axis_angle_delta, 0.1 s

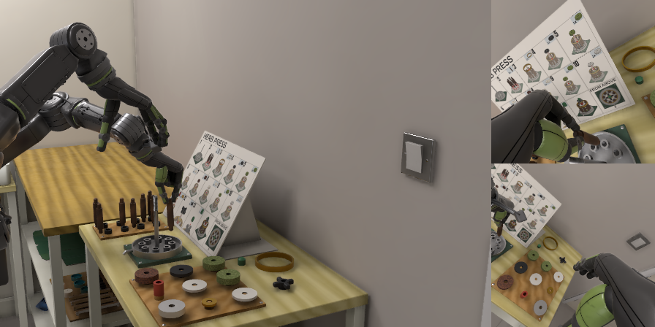R 321 -332 369, 0 0 -100, 100 0 0, 96, tips 15 -12 123, 21 106 124, 4 106 125, -13 107 122, -28 104 102. L 522 -60 149, 2 0 -100, -99 -14 -2, 1, tips 15 -34 125, 16 -55 126, 6 -45 63, -10 -42 56, -22 -42 51. Base. Camera -75 -1425 614, 50 83 -24, 86 -52 0

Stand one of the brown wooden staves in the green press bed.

right position: 0.1 0.2 0.0
left position: 0.2 -0.2 -2.4; rotation: -0.30 -0.52 0.80 1.3; gripper: 0.0; thumb: 0.1 -1.3 -0.5; index: 0.2 1.4 -0.5; middle: 0.0 0.0 0.0; ring: 0.0 0.0 0.0; little: 0.0 0.0 0.0
base: 0.0 0.0 0.0
